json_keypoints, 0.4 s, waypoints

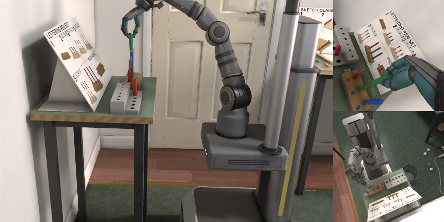R 490 -88 208, 0 1 -100, 91 41 0, 7, tips 13 30 104, 17 52 105, 4 49 105. Base. Camera 371 1404 472, -2 -93 -37, -100 1 4
{"arm": {"points": [489.7, -89.0, 328.1, 477.3, -93.8, 208.1, 502.2, -82.5, 208.2], "thumb": [12.7, 30.4, 104.0], "index": [17.4, 52.2, 104.8], "middle": [3.5, 48.6, 104.9]}, "base": [0.0, 0.0, 0.000]}

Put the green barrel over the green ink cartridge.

{"arm": {"points": [484.3, -89.2, 312.4, 479.4, -92.8, 192.1, 497.6, -84.6, 192.8], "thumb": [12.7, 39.2, 100.9], "index": [16.9, 46.5, 103.2], "middle": [4.0, 45.9, 103.7]}}
